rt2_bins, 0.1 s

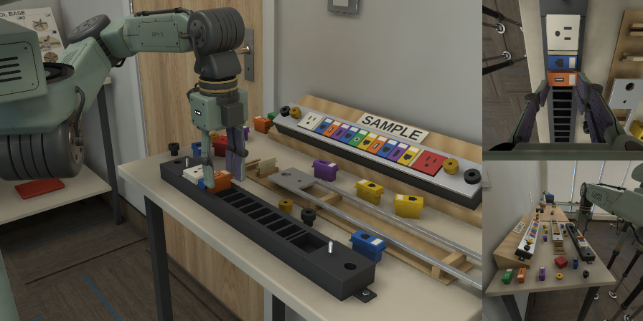R 501 -77 66, 0 0 -100, 100 0 0, 43. Base. Camera 51 -738 438, 55 73 -40, 80 -61 -2

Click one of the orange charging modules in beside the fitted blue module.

0 128 128 128 128 128 128 183 128 128 128
